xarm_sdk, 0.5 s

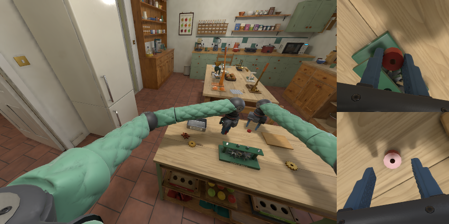R 1004 -406 853, 0 0 -100, -36 -93 0, 53. L 778 -166 947, 0 0 -100, 69 -73 0, 28. Base. Camera 151 23 1499, 77 25 -59, 31 -95 -1
right.set_servo_cartesian([1003.8, -405.7, 853.2, 179.7, 0.0, -21.0])
right.set_gripper_position(407)
left.set_servo_cartesian([778.2, -166.0, 947.0, 179.8, -0.1, 43.5])
left.set_gripper_position(217)
base.move(0.0, 0.0, 0.0)

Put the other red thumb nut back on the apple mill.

right.set_servo_cartesian([1004.0, -405.6, 852.6, 179.7, 0.0, -21.1])
left.set_servo_cartesian([711.2, -184.1, 979.6, 179.8, 0.3, 30.7])
left.set_gripper_position(1)
